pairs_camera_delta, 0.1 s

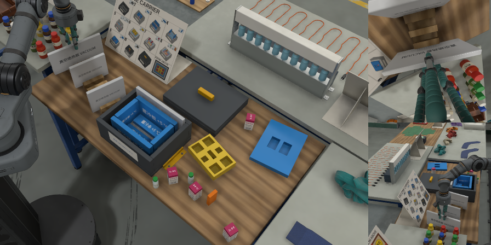R -508 -362 1757, -2 59 81, -43 72 -54, 24. Base. Camera 1345, 2 -59 -81

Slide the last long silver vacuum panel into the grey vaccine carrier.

position x=+0 y=-16 z=-22 rotation rx=+0.1 ry=+0.0 rz=+0.0 grip=-6 | base forward=+0 left=+0 turn_left=+0.0
